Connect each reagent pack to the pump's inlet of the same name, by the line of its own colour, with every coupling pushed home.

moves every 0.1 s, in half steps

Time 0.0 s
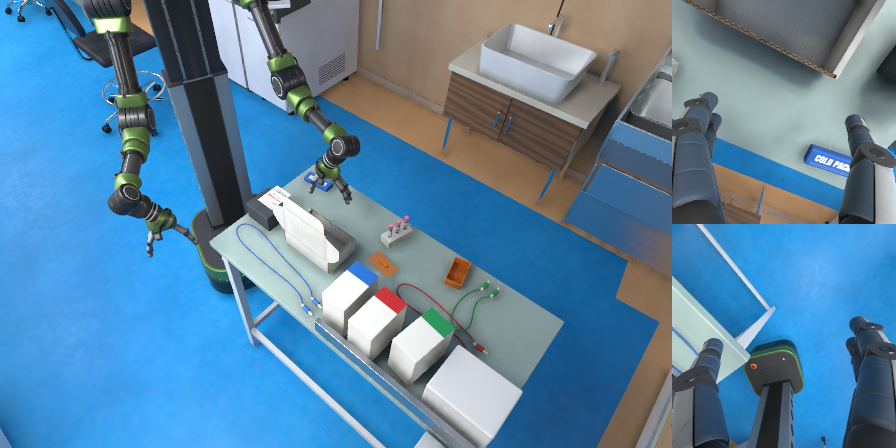C550 R368806484507599488403504476126t500425646i512574647m488574647e335744572 L498806542505599488408509539126t500575645i512426647m488426647e462734611

R499498501t500501500i500499500m500499500 L499498501t500499500i500501500m500501500
R494482503496502502500t500509500i500491500m500491500 L503486494496500499500t500491500i500509500m500509500
R486458506489506503500t500512500i500488500m500488500 L507466481487500496500t500488500i500512500m500512500
R462436514477510501500t500511500i500489500m500489500 L512450461476500491500t500489500i500511500m500511500
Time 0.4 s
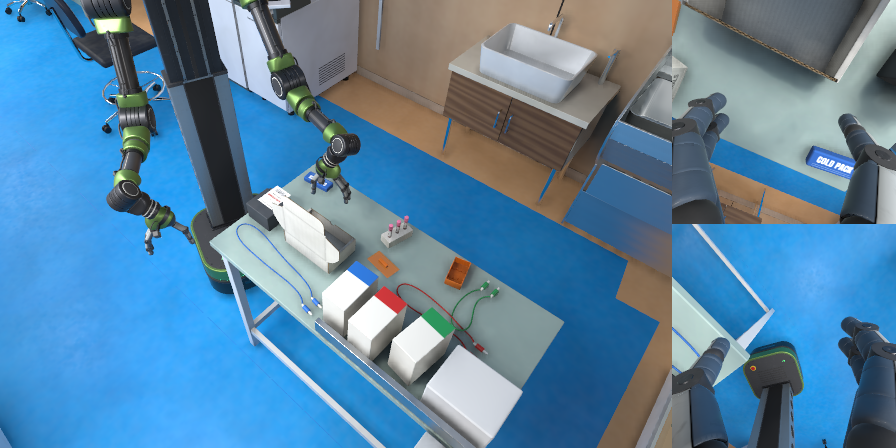C550 R366803484505599485403502477112t500435646i512564647m488564647e335745574 L499804539506599484409512539113t500566646i512436647m488436647e462734612

R431424523469514498500t500510499i500490499m500490499 L517444447466500487500t500489500i500511500m500511500
R402424531462516497500t500511500i500489500m500489500 L520446439458500483500t500489500i500511500m500511500
R382432534457516496500t500511500i500489500m500489500 L520450439456502483500t500489500i500511500m500511500
R374442537456516497500t500512500i500488500m500488500 L518458446457508479500t500489500i500511500m500511500
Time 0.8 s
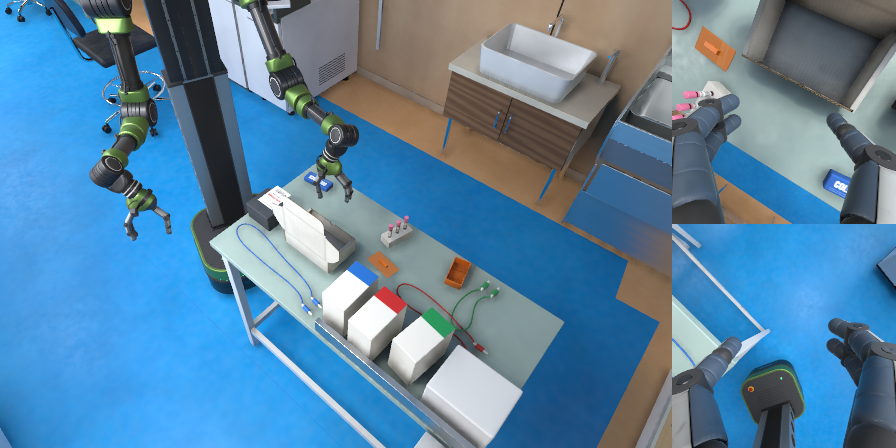C550 R351791488506593463401500485087t500447646i512551647m488551647e331750590 L502795529514592463411528535088t500553646i512448647m488448647e460736614

R371448537456516500500t500511500i500489500m500489500 L517466456461516474500t500489500i500511500m500511500
R371450540456516503500t500511500i500489500m500489500 L512474473468522470500t500489500i500511500m500511500
R371450540456518505500t500511500i500488500m500488500 L508476486472524468500t500489500i500511500m500511500
R372448542459518511500t500512500i500488500m500488500 L503482503478524468500t500489500i500512500m500512500
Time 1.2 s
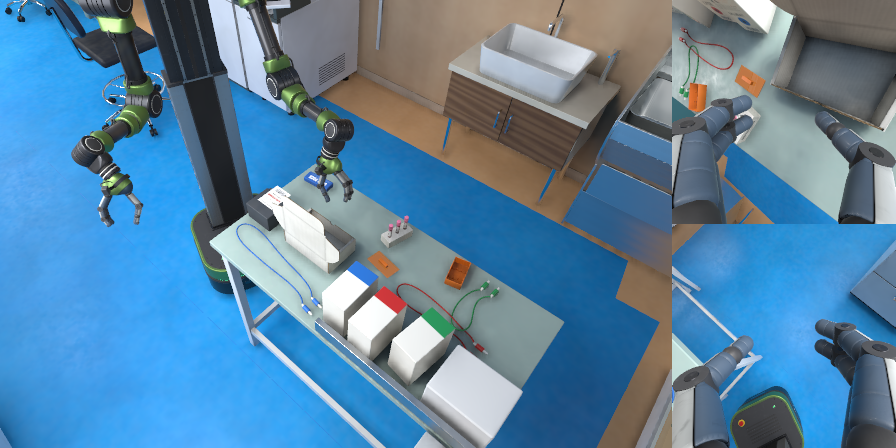C550 R329782494500581441400497495061t500460646i512538647m488538647e330752607 L505790523523580444421549538062t500540646i512461647m488461647e457739618

R374448540462520514500t500512500i500488500m500488500 L499486518484522468500t500488500i500512500m500512500
R374448540469520515500t500512500i500488500m500488500 L496490527489518473500t500488500i500512500m500512500
R374448537476522516500t500505499i500496499m500496499 L495494528495512479500t500498500i500501500m500501500
R382452534485522516500t500517495i500486497m500486497 L496496521498508487500t500488497i500510498m500510498
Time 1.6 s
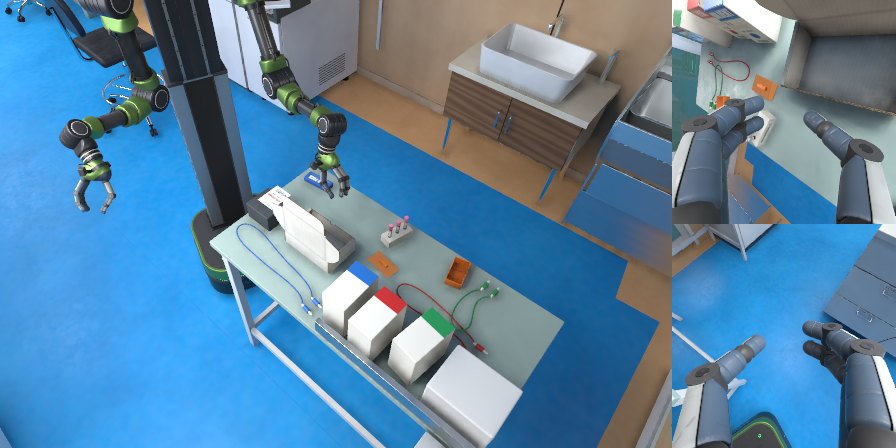C550 R308773500487569429401489507038t500472645i512527646m488527646e334751616 L504789527528573437433562542042t500530646i512471647m488471647e452744625

R396460528489520514500t500503499i500497499m500497499 Lt500495500i500505500m500505500
R417468523493516513500t500515495i500488497m500488497 Lt500488497i500510498m500510498
R438476516497514509500t500497502i500502501m500502501 Lt500477491i500518494m500518494
R459484511500510506500t500508498i500493499m500493499 Lt500494498i500505499m500505499
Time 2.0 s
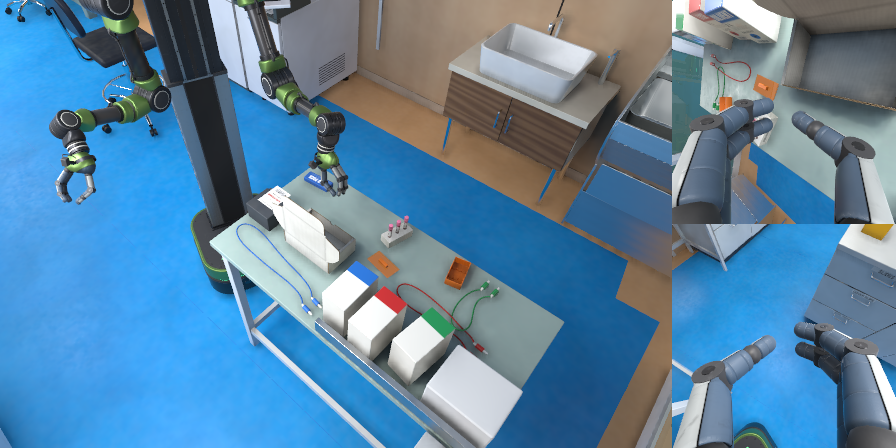C550 R295768503476566428403483517021t500482643i512519645m488519645e335751617 L504789528529572437435563543010t500512641i512485643m488485643e451744626

Rt500493503i500504502m500504502 Lt500507503i500496502m500496502
R490496505500502503500
hold
Lt500504501
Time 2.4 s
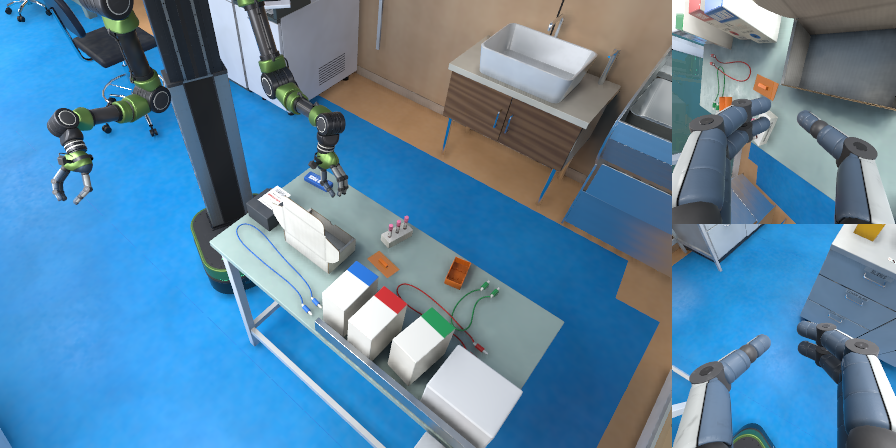C550 R293767503474565429403482518029t500476645i512522646m488522646e335751616 L504789528529572437435563543029t500524646i512478647m488478647e451744626

hold
Ri500501500m500501500
hold
R499498504 L499498504
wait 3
R500498503
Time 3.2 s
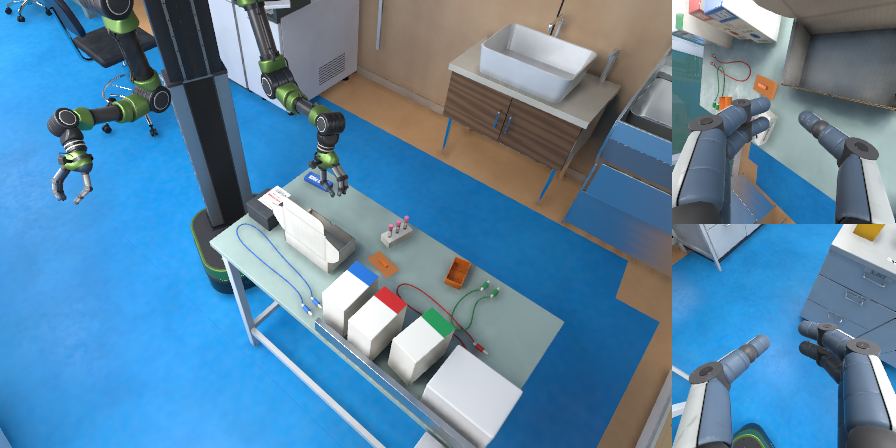C550 R293767504474565429403482518030t500476645i512523646m488523646e335751616 L504789528529572437435563543030t500524646i512478647m488478647e451744627

B499502500
B498507498
B496513497
B493520495
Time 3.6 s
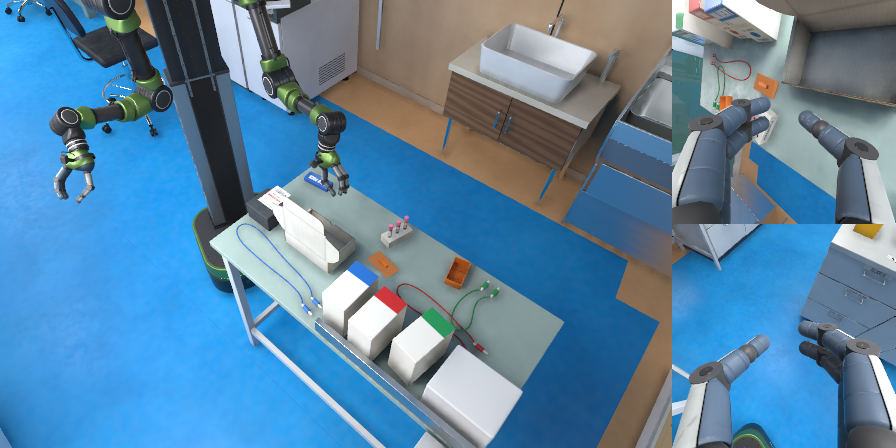C550 R294768506474566429403482519030t500476645i512523646m488523646e337751618 L506788529528572437435563543030t500524646i512478647m488478647e453744628

B491527494
B489534492
B487539491
B485544490
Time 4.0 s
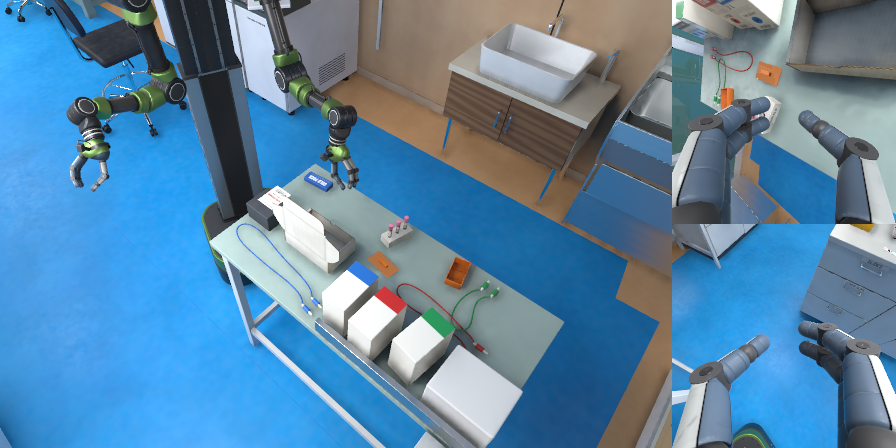C550 R303767520472565430404482521030t500476645i512523646m488523646e347751630 L515789538527572436436563545030t500524646i512478647m488478647e463745637

B484549489
B483554487
B482558486
B480562485
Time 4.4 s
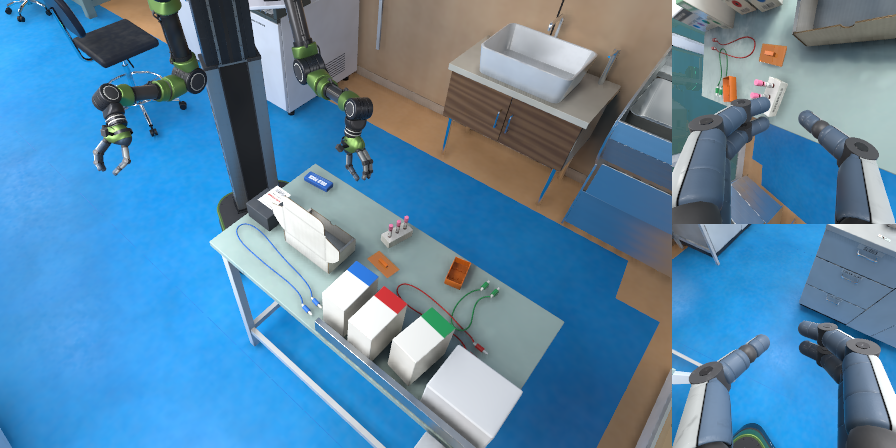C550 R316768539470565431405482525030t500476645i512523646m488523646e364751647 L528788549524572435438563547030t500524646i512478647m488478647e480744650

B479565485
B478567485
R502498504 B478568484
B478569484
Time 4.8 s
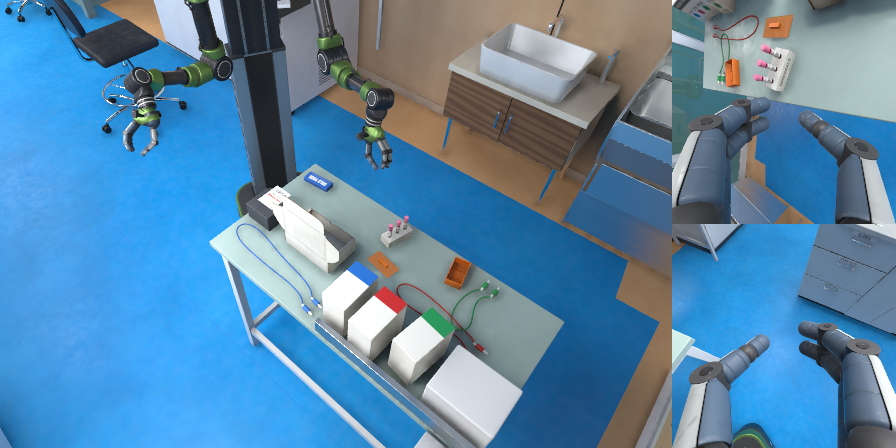C550 R333767564466565432406482529030t500476645i512523646m488523646e386751668 L546788563521572434440563550030t500524646i512478647m488478647e502744665

B478569484
B478569484
B478568484
B479566484
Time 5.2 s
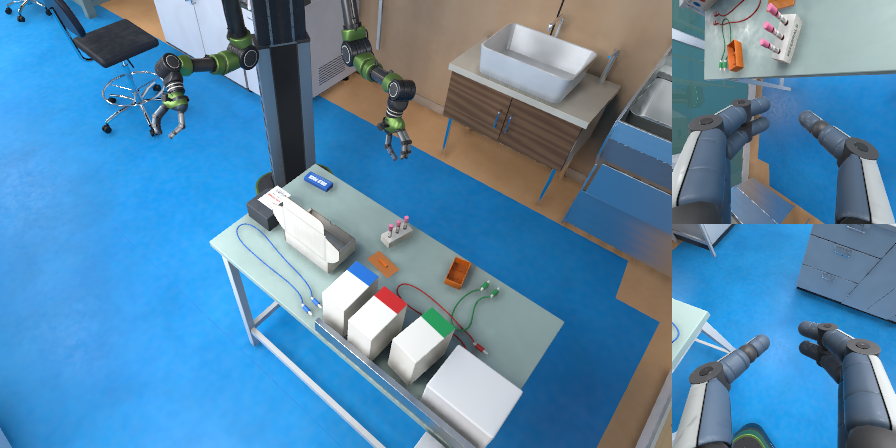C550 R352767586463565434408482534030t500476645i512523646m488523646e410751688 L565789575518572433443563553030t500524646i512478647m488478647e526744680

B480563485
B481560486
B482556487
B483552488
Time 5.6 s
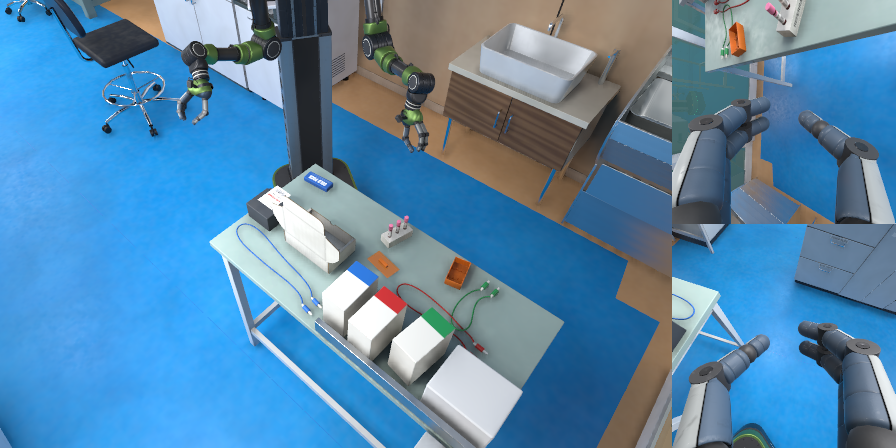C550 R370767606460565435409482538030t500476645i512523646m488523646e432751705 L582789586515572432445563555030t500524646i512478647m488478647e547744692

B485547489
B486542490
B488536491
B490530493
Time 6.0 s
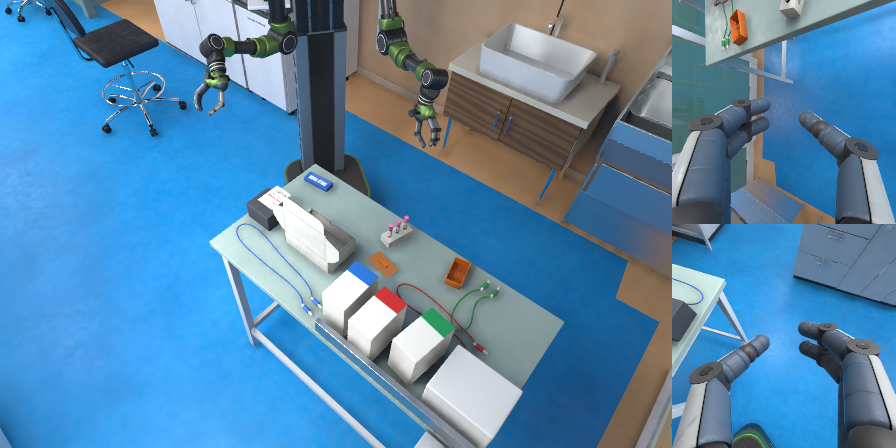C550 R382767618458565437410482540030t500476645i512523646m488523646e448751717 L593789592513572432447563557030t500524646i512478647m488478647e562744700

B492523495
B494517496
B497510497
hold
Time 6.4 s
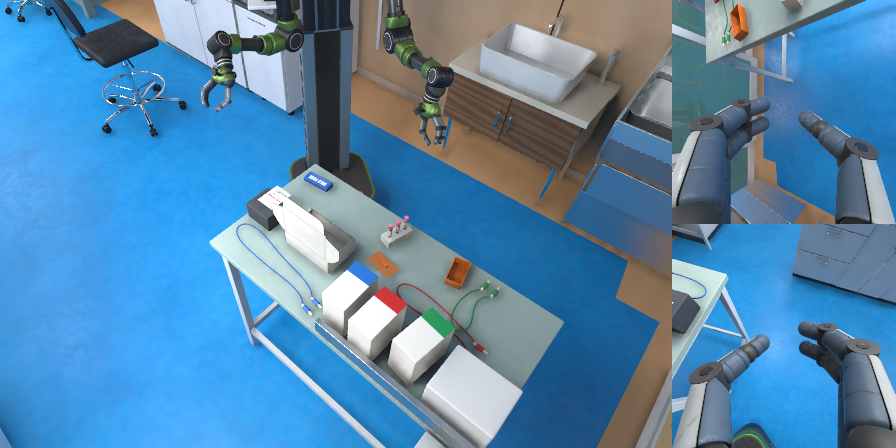C550 R386767623457565437411482541030t500476645i512523646m488523646e454751721 L597789595512572432447563557030t500524646i512478647m488478647e569744703

B502502499
B506505497
B510509494
B513512492
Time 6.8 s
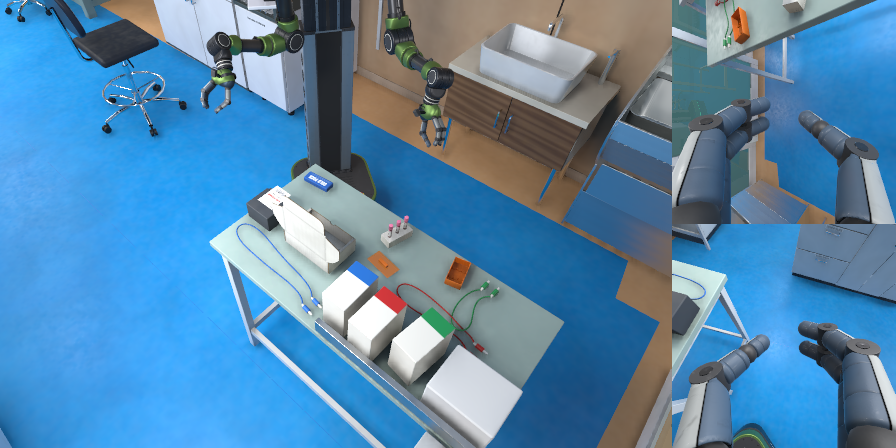C550 R386768622457565438411482542030t500476645i512523646m488523646e457751720 L597788591512572432448563558030t500524646i512478647m488478647e571744700

B517515490
B521518488
B525521486
B528524484
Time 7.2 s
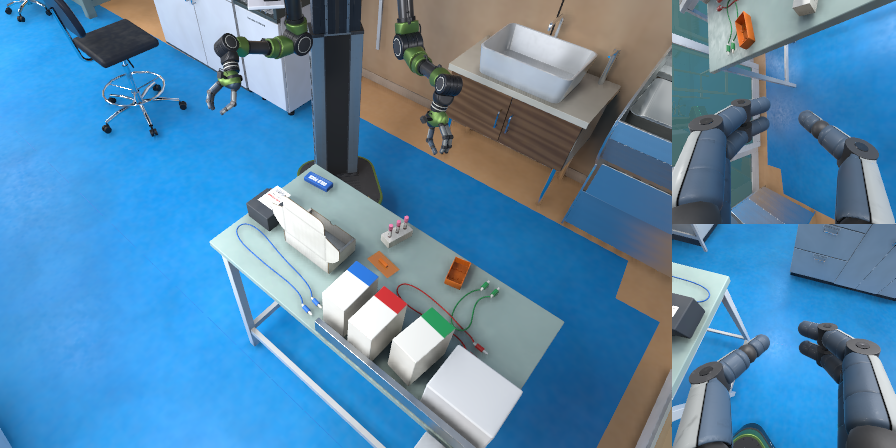C550 R392767618455565439413482546030t500476645i512523646m488523646e465751714 L602788579509572431450563560030t500524646i512478647m488478647e579744691

B531527482
B534530479
B538532478
B541534476
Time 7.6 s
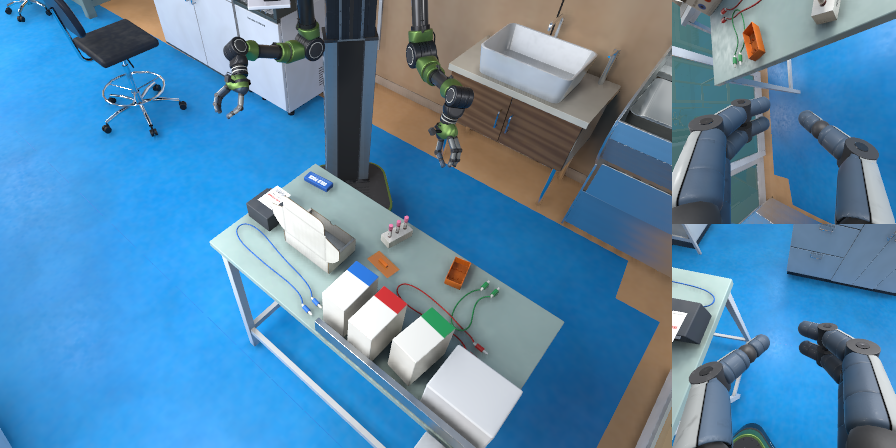C550 R400767612451565442416482551030t500476645i512523646m488523646e478751704 L607788561505572431454563563030t500524646i512478647m488478647e590744674

B544536475
B546539473
B548541472
B550542471
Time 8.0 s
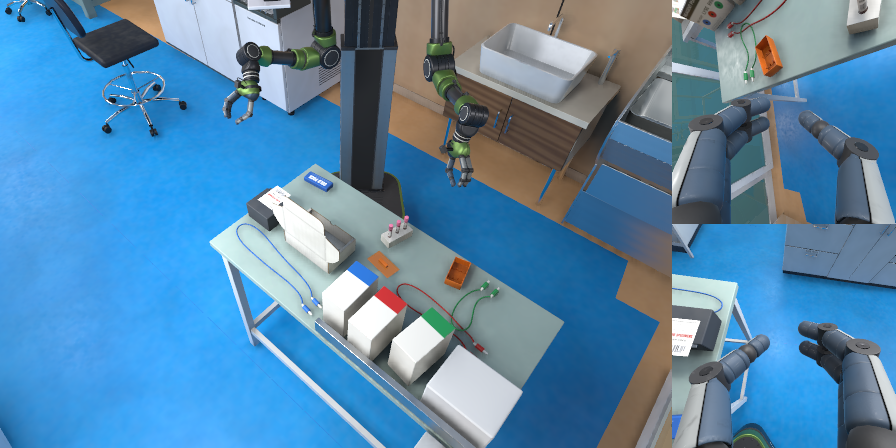C550 R410767604446565447421482558030t500476645i512523646m488523646e495751689 L611789535499572431460563566030t500524646i512478647m488478647e604744650

B552543470
B554545469
B555546468
B556547467
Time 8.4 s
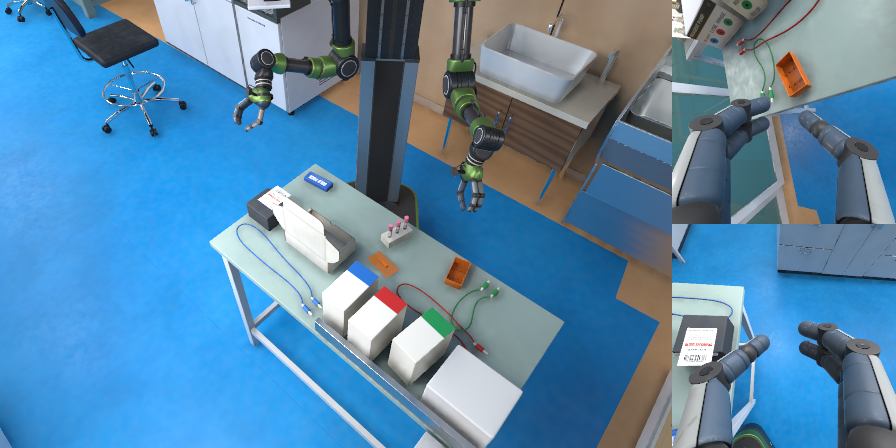C550 R420767593441565452426482565030t500476645i512523646m488523646e512751671 L615789506492572431466563570030t500524646i512478647m488478647e618744621

B557547467
B558548467
B558548467
B558548466
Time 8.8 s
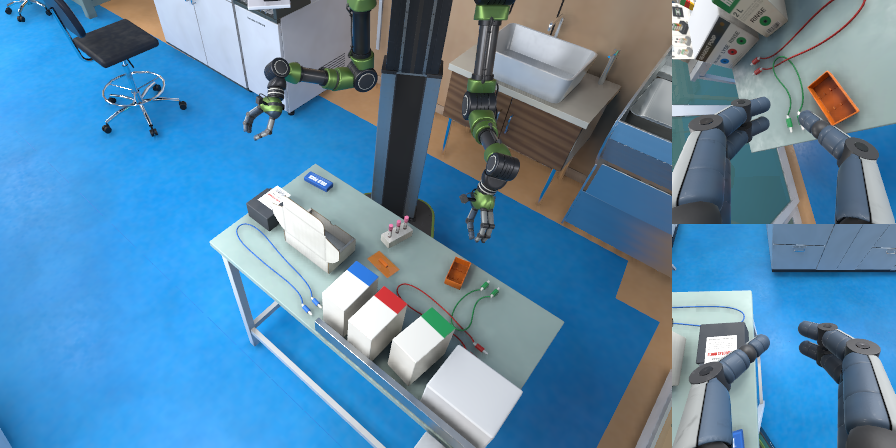C550 R430767581437565458433482572030t500476645i512523646m488523646e530751649 L615789474485572432473563573030t500524646i512478647m488478647e629744589

B558548466
B557547467
B556546468
B555546468
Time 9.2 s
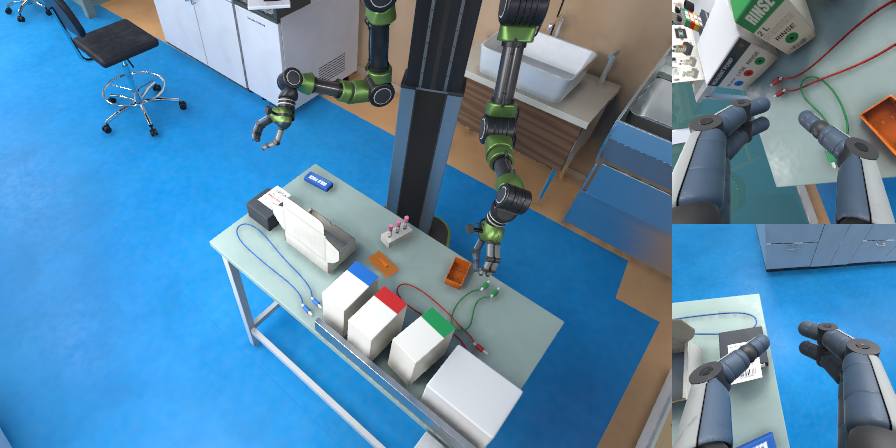C550 R439767568433565465441482579030t500476645i512523646m488523646e544751625 L611789443479572434481563575030t500524646i512478647m488478647e637744556

B554545469
B552543470
B550542471
B548541472
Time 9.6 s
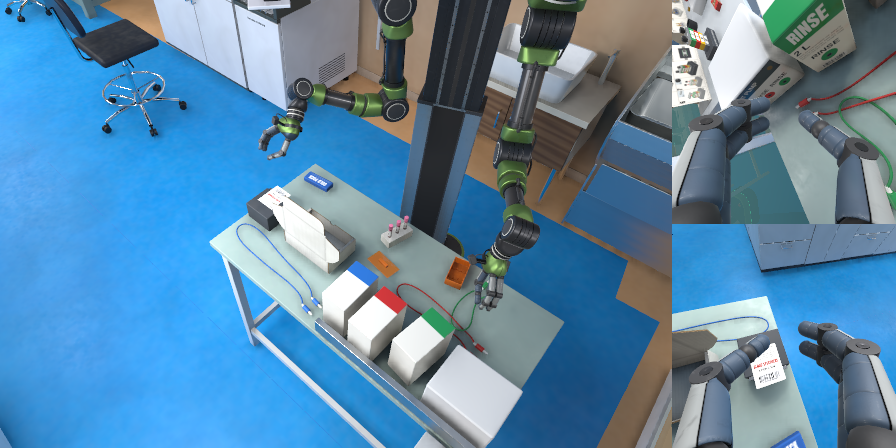C550 R445767555430565471448482584030t500476645i512523646m488523646e556751602 L606789415473572436487563577030t500524646i512478647m488478647e642744525

B545539473
B543536475
B541534477
B538532478
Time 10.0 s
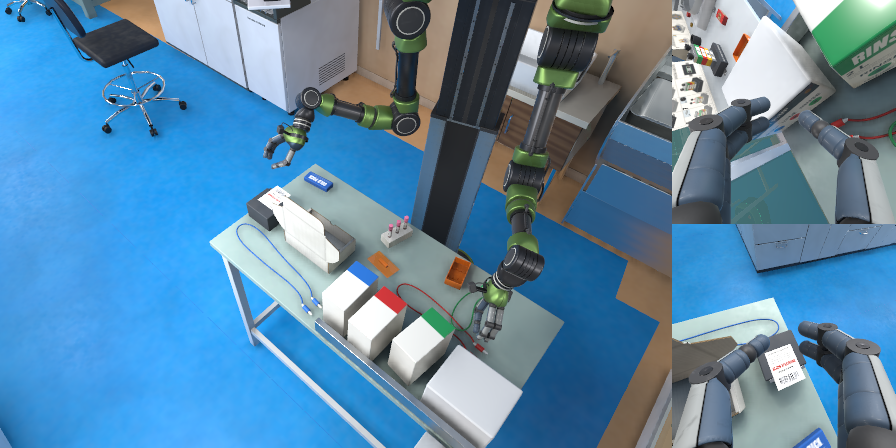C550 R450767544428565476455482587030t500476645i512523646m488523646e564751583 L600789393468572439493563578030t500524646i512478647m488478647e644744499

B534529480
B531526482
B528524484
B524521485
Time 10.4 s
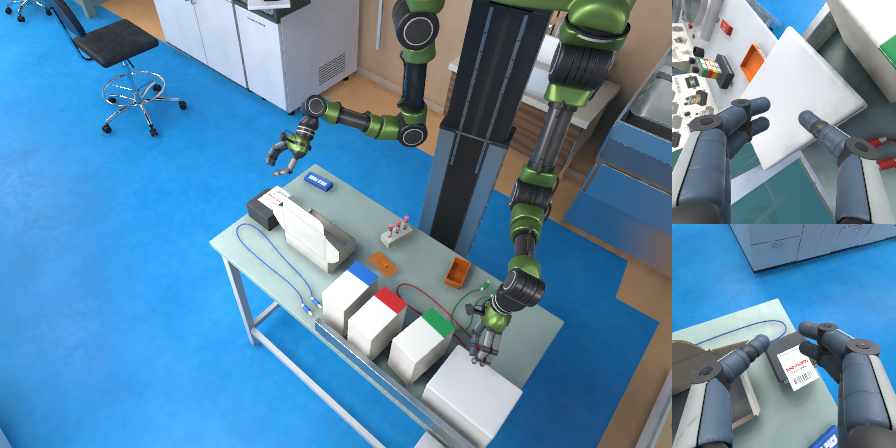C550 R452767536427565480459482589030t500476645i512523646m488523646e568751568 L594789377465572440497563578030t500524646i512478647m488478647e644745480

B520518488
B517514490
B513511492
B509508494
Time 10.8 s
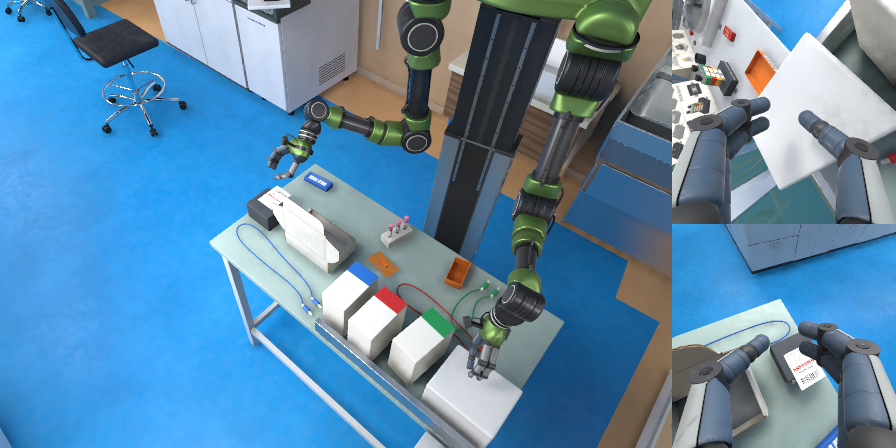C550 R454767532426565482462482591030t500476645i512523646m488523646e571751560 L591789369463572442500563578030t500524646i512478647m488478647e643745469

B505505497
hold
hold
hold
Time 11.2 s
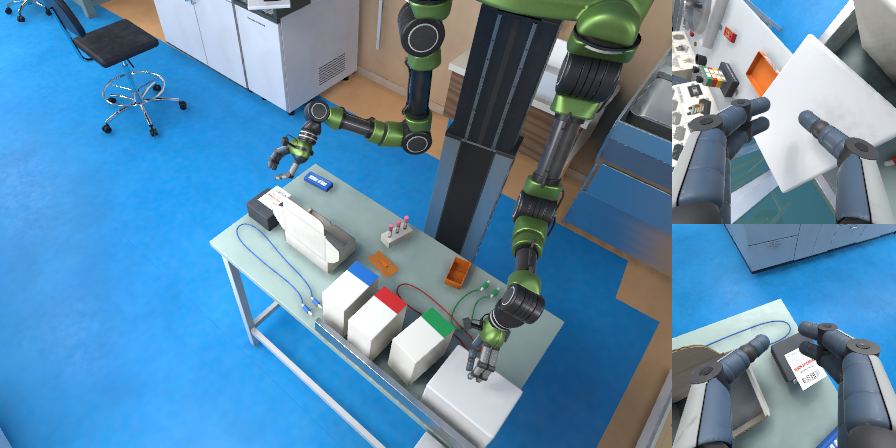C550 R454767532426565482462482591030t500476645i512523646m488523646e571751558 L590788369463572442500563578030t500524646i512478647m488478647e643745468

hold
hold
hold
hold
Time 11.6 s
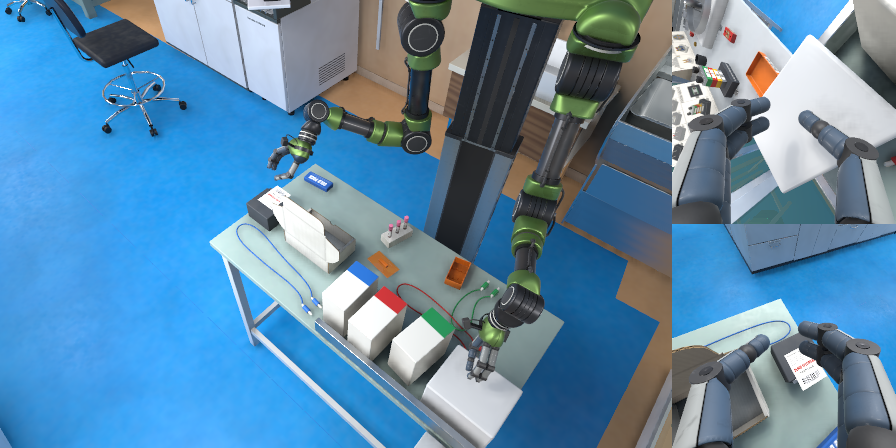C550 R454767532426565482462482591030t500476645i512523646m488523646e571751558 L590789369463572442500563578030t500524646i512478647m488478647e643744467

hold
hold
L515498517500506494500
L531500532500512486500
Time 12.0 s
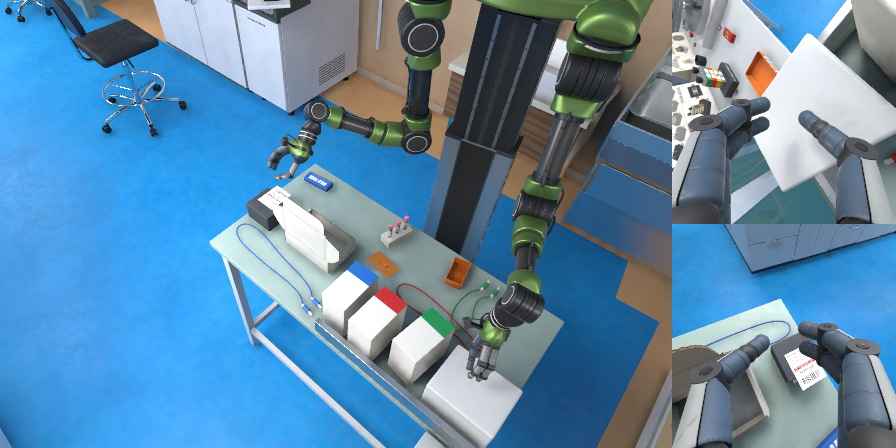C550 R454767532426565482462482591030t500476645i512523646m488523646e571751558 L591788370463573442502563578030t500524646i512478647m488478647e643745468

L552502555501522479500
L569506576498530473500
L579514588496536472500
L582524594496536472500
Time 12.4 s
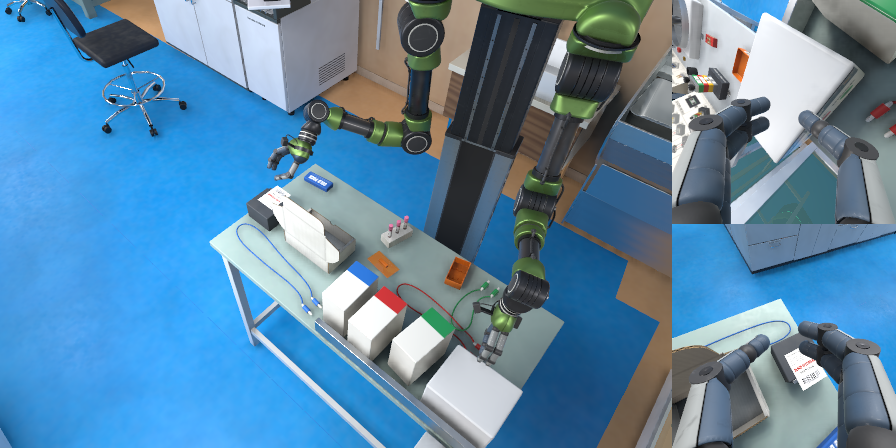C550 R454767532426565482462482591030t500476645i512523646m488523646e571751558 L602790382465577447524562575030t500524646i512478647m488478647e647748476

L578538593498536470500
L569548587499536469500
L559558578502534466500
L549564568505532466500
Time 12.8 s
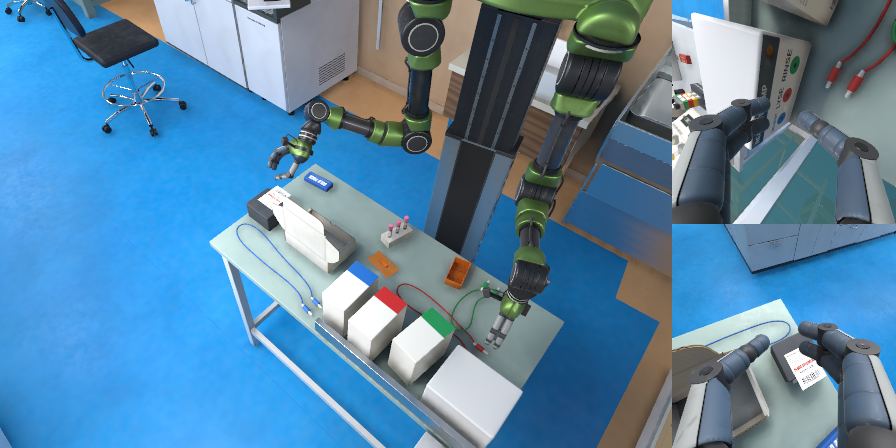C550 R454767532426565482462482591030t500476645i512523646m488523646e571751558 L613798396469583454549556567030t500524646i512478647m488478647e652751489

L540570560509530464500
L534574551513530463500
L527580545516528463500
L522584538519528466500
